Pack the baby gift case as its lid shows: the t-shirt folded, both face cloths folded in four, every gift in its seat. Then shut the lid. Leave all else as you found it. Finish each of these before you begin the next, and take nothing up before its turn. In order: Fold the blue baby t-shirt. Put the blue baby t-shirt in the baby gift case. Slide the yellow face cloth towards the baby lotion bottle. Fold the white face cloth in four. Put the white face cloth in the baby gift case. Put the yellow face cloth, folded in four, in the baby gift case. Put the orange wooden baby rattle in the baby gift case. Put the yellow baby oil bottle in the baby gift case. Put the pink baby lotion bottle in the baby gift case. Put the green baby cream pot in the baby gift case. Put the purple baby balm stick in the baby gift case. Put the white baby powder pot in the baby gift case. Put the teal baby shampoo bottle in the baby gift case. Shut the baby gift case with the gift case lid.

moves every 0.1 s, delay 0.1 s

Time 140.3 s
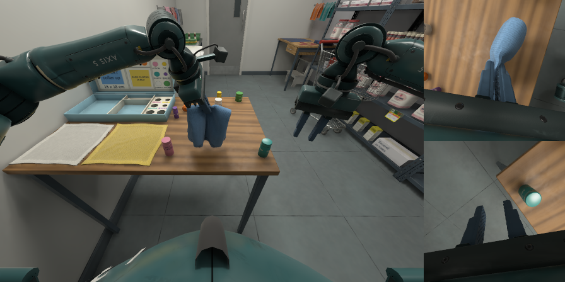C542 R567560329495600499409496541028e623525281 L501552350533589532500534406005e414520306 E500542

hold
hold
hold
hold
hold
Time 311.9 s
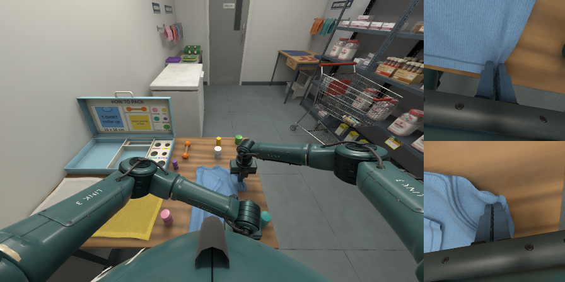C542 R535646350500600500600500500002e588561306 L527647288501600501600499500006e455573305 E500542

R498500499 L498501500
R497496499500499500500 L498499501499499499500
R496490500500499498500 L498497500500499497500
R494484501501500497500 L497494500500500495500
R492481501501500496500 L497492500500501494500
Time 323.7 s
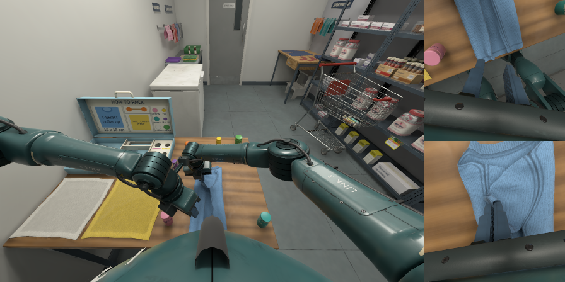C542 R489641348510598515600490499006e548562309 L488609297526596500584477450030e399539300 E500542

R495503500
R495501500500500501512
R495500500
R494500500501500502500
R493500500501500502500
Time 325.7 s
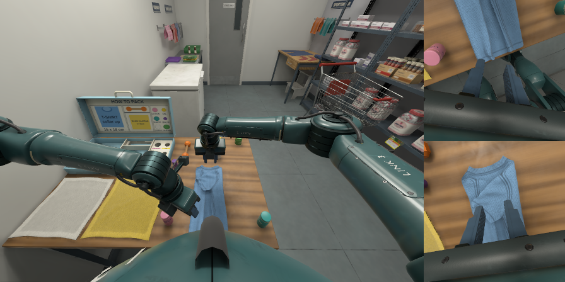C542 R501612352500598518600500500030e570545314 L488608297526596500584477450030e399538300 E500542

R506494502
hold
hold
hold
R502500499501499500500 L500499501501502500500
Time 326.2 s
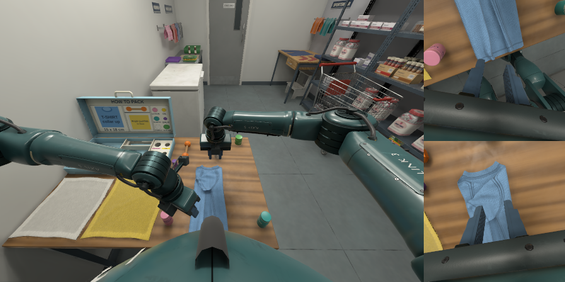C542 R505608353500598518600500500030e573543313 L488608297526596500584477450030e399538300 E500542

R504498498502497500505 L500498503503503500504
R507496498502494501500 L499496506504504500500
R509495497503491501505 L499494508506505500508
R512493495505488501500 L499493510508508500500
R514491493506486501506 L499491511510510501506
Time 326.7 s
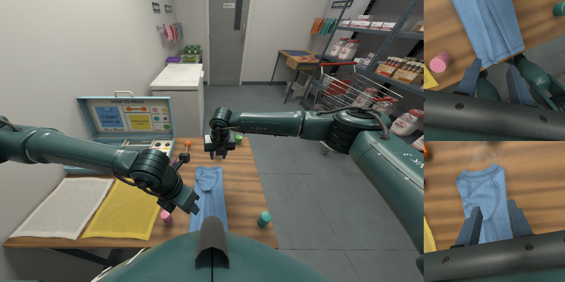C542 R508606352497598522599501511039e578542312 L487606299527596505580481443039e399537299 E500542

R516490493506485501500 L499490512510510500500
R516490493507484501505 L499490513511510500505
R516490493507483502500 L499490514511511500500e497490497
R516489493507483502506 L499490514511511500505
R516489493506483501500 L499489514511511500500
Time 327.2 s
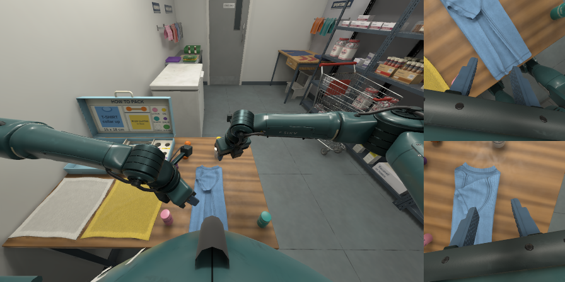C542 R517601348486594532592500540054e594539307 L487601306529594519566495425054e398533298 E500542

R515490492506484501504 L499490513511511500505
R512491492507484500500 L500490513511511501500
R509491493508484499504 L500491512511510501503
R506491493508485498500 L500492512510509501500
R502491493508485497503 L500493512510509502503
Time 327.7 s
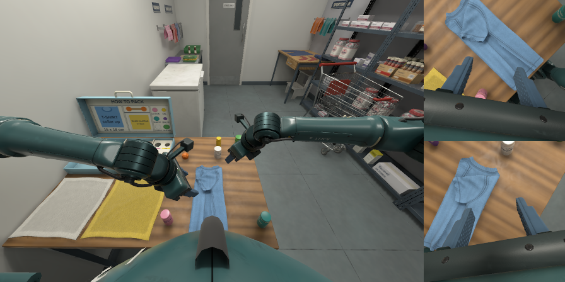C542 R524596344476589539576492565064e607537299 L486596313533589532550512414063e395530296 E500542

R498492492509485497500 L501493512510510502500
R497493492509485496503e504492496 L501493511509510502503
R496493492509486495500e502493498 L501493511509509502500
R495492493510486495503e502496498 L501493511510508503504
R495493493510485496500e504499496 L502494510510508503500
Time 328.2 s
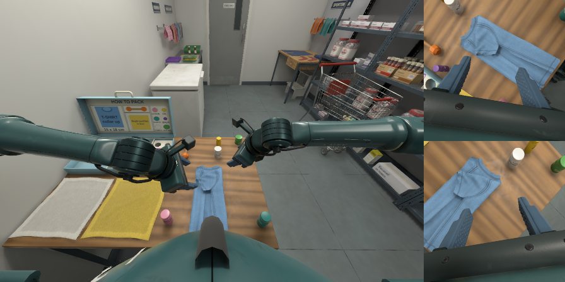C542 R523591340471584546554475580073e611534296 L487592320536584541534529411073e394528295 E500542

R495492493509485496503e504496496 L502493510509509502503e499494498
R495492492509486496500e505497496 L501493510509509502500
R495492492510486496503e504496496 L501493511510509503503
R495494491510485496500 L501494511509509503500
R495493492509485495500 L502493511509509502500
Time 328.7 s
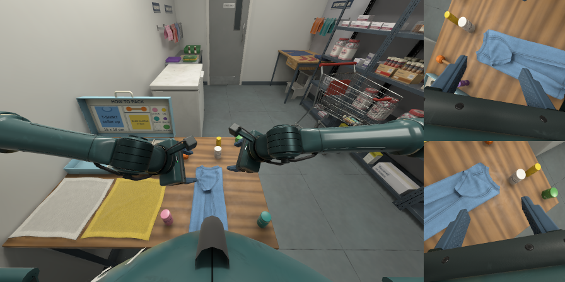C542 R520587335463577553529456585079e613533294 L488588325539578549517546413079e394526294 E500542

R495492492509486495500 L501493510509509502500
R495493493509487496504 L501494509509508502504
R496495494507489497500 L501495508507507502500
R497496495505491498500 L501496506506505502500
R498496497504494498500 L501497505504504501500
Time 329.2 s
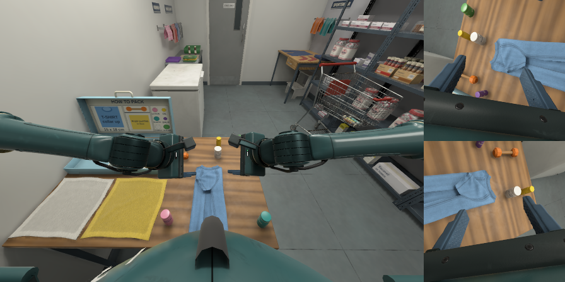C542 R517584331456571554505442581083e615532292 L488585330544572554503559419083e392525292 E500542

R498497497503496499500 L501499502502503500500
L500499501501501500500
hold
hold
hold
B496500500
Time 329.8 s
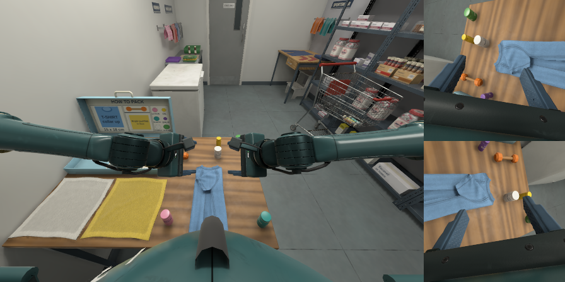C542 R517583330454570555500439579083e616531291 L489584331545570555500562421083e392525292 E500542

B486501500
B472502500
B458503500
B448504500
L500499499 B441504500
